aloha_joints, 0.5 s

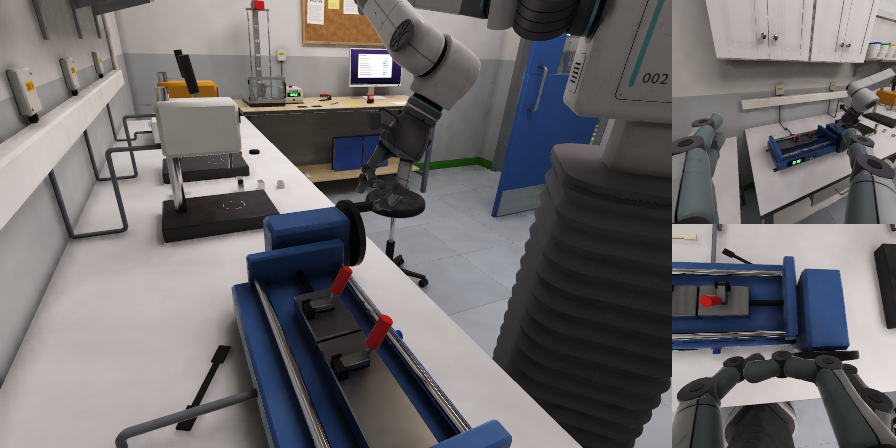R joints 46 104 -65 134 -124 73 -5, 310 -481 1075, 24 -39 -89, -70 -70 12, 27, tips 0 -29 139, 12 -21 106, -12 51 147. L joints 12 38 -5 123 -79 53 -135, 442 97 1350, 38 -92 -7, -93 -38 -4, 126, tips 0 75 145, 12 -74 147, -12 -74 147. Torso joints 424. Camera 888 -318 1316, -83 -33 -44, -38 93 3
[0.215, 0.672, -0.092, 2.141, -1.374, 0.917, -2.350, 1.00, 0.000, 0.075, 0.145, 0.012, -0.074, 0.147, -0.012, -0.074, 0.147, 0.805, 1.817, -1.133, 2.333, -2.165, 1.274, -0.079, 0.21, 0.000, -0.029, 0.139, 0.012, -0.021, 0.106, -0.012, 0.051, 0.147, 0.424]

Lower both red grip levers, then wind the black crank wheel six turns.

[0.213, 0.670, -0.094, 2.139, -1.375, 0.916, -2.354, 1.00, 0.000, 0.075, 0.145, 0.012, -0.074, 0.147, -0.012, -0.074, 0.147, 0.719, 1.933, -1.291, 2.464, -2.384, 1.178, 0.079, 0.21, 0.000, -0.029, 0.140, 0.012, -0.020, 0.106, -0.012, 0.051, 0.147, 0.426]
